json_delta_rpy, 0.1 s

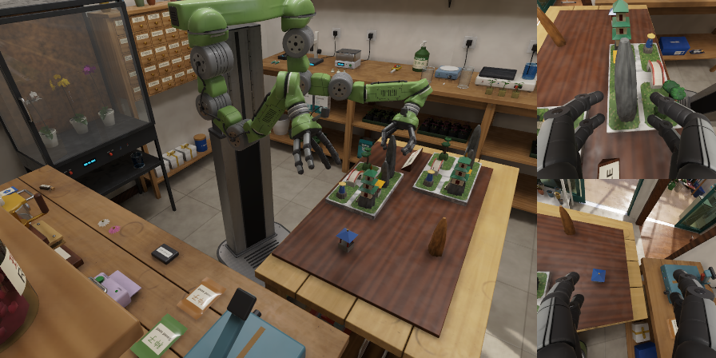R 588 -161 300, 69 -13 -71, 20 -91 36, 126, tips 18 -74 147, 18 74 147, -18 74 147, -18 -74 147. L 509 323 149, 16 -68 -71, -97 -22 -1, 64, tips 19 40 147, 18 -40 147, -18 -40 147, -18 40 147. Base. Camera 1168 -742 793, -69 48 -55, 60 80 -5

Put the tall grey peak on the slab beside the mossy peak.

{"left": {"position": {"x": -5.6, "y": 7.9, "z": 11.2}, "rotation": {"roll": 1.0, "pitch": 0.6, "yaw": 4.8}}}
